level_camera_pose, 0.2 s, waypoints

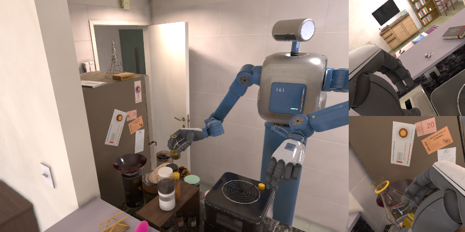R -21 640 1238, -67 51 -54, -68 -11 73, 55, tips 23 27 176, 30 102 178, 6 105 178, -17 103 172, -40 101 155. L 401 607 824, -20 97 -17, 62 26 74, 47, tips 21 -32 177, 34 -100 178, 9 -100 178, -14 -57 94, -30 -56 84. Camera 1957, -1 34 94, 100 3 0
R495660559433551446432489573055t500500500i500500500m500500500r500500500l500500500 L600652456480597483562526574047t500500500i500500500m500500500r500500500l500500500

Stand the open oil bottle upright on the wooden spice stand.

R507661549436543436427494568040t500529493i499484496m500489497r500497499 Lt500501500
